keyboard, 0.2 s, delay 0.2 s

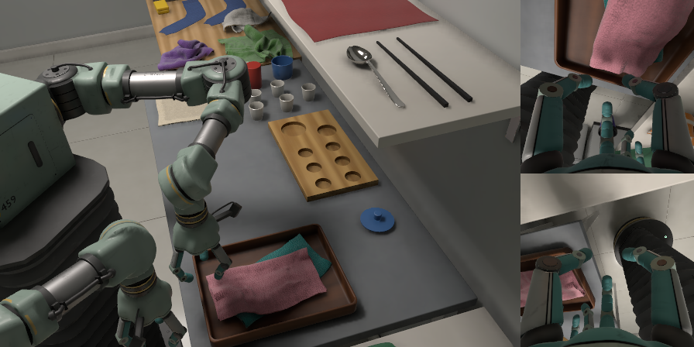R -239 799 499, 0 100 0, -90 0 44, 51, tips 0 -33 147, 29 17 147, -29 16 146. L -166 800 647, 0 100 0, 90 0 -44, 50, tips 0 33 147, 29 -17 146, -29 -17 147. Base. Camera 899, -4 65 76, 100 6 0

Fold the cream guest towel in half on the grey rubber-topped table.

R> w1 L> w1 B -8 21 3.7
